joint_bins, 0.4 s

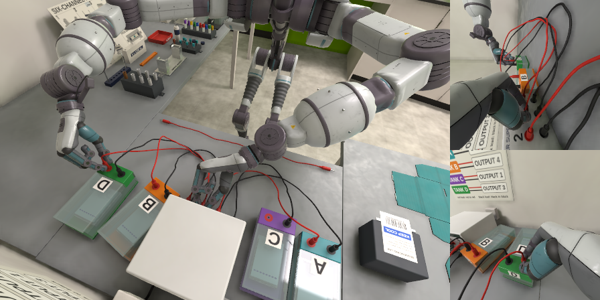R joints 125 55 -96 72 116 -39 17, 948 -341 95, 1 58 -82, 100 -1 1, 0, tips 21 44 152, 25 70 155, 8 54 83. L joints 137 30 -119 90 21 -9 21, 951 -15 72, 81 -5 -58, 0 100 -9, 0, tips 22 -46 152, 24 -72 154, 9 -54 82. Torso joints 298. Base. Camera 1173 101 632, -60 -17 -78, -33 94 4

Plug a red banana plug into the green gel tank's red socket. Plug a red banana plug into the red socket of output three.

124 127 129 126 128 130 126 0 128 128 128 128 128 128 128 129 125 128 125 126 122 129 133 128 0 128 128 128 128 128 128 128 127 127 128 128 128 128
